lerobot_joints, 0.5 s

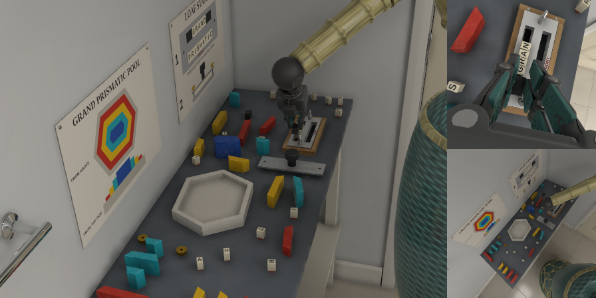R joints 128 35 48 120 -92 -83 -40, 672 -222 934, 21 -45 -87, -91 -42 0, 17. Torso joints 562. Base. Camera -259 1017 1791, 60 -60 -52, -73 -68 -5
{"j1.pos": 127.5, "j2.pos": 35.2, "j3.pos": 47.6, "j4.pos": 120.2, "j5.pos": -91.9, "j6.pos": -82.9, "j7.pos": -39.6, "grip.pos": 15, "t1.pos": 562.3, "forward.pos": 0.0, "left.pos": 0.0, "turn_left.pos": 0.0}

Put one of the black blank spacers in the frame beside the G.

{"j1.pos": 127.2, "j2.pos": 35.2, "j3.pos": 47.2, "j4.pos": 120.2, "j5.pos": -92.3, "j6.pos": -82.5, "j7.pos": -39.4, "grip.pos": 12, "t1.pos": 562.3, "forward.pos": 0.0, "left.pos": 0.0, "turn_left.pos": 0.0}
